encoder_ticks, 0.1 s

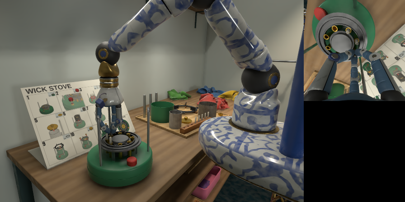R joints -58 38 -23 94 18 52 25, 433 335 136, 0 0 -100, 100 6 0, 3, tips 0 -7 147, 8 5 147, -10 5 146. Torso joints 574. Base. Camera -51 717 394, 60 -76 -25, -78 -63 1
1389,2479,1791,3112,2249,2639,2335,3,0,-7,147,8,5,147,-10,5,146,574,0,0,2048

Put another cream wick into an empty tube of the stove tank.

1391,2483,1794,3114,2251,2632,2333,0,0,-2,144,1,0,143,-3,2,143,574,0,0,2048
